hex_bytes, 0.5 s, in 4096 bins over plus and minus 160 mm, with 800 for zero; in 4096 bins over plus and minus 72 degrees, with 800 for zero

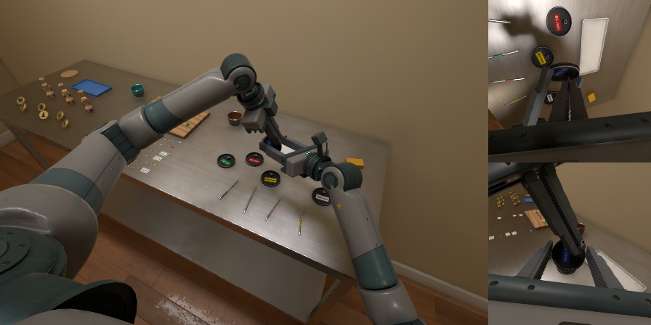R 91 500 572, -51 29 81, 86 11 50, 69. L 102 480 570, 45 88 16, 31 -32 90, 5. Camera 1525, 0 72 70, 100 0 0

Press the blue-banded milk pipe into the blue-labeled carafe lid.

8008008008008008008AA7BE8057CB8017F97FFFFF
